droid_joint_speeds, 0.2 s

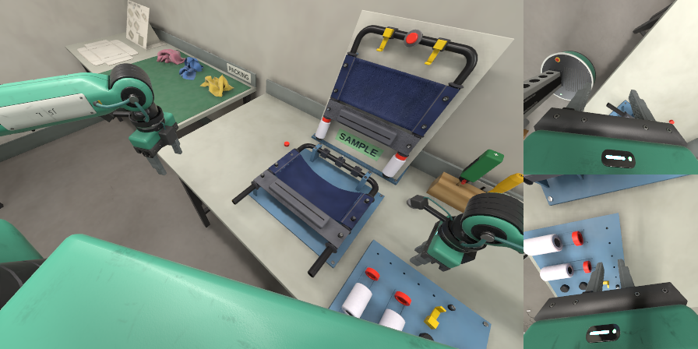R joints 92 75 -111 134 -103 76 0, 387 -329 928, 0 0 -100, 87 -49 0, 27. L joints 113 77 -110 128 -85 89 -41, 430 368 1050, 0 0 -100, 100 -1 0, 72. Torso joints 670. Base. Head 15 51. Camera 128 20 1455, 61 16 -78, 26 -97 0

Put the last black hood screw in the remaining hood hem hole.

[-0.07, 0.76, -0.01, 0.11, -0.10, 0.00, -0.63, 0.76, 0.00, 0.00, 0.00, -0.01, 0.00, 0.00, 0.00, 0.35, 0.000, 0.000, 0.000, 0.00, 0.00, 0.00]
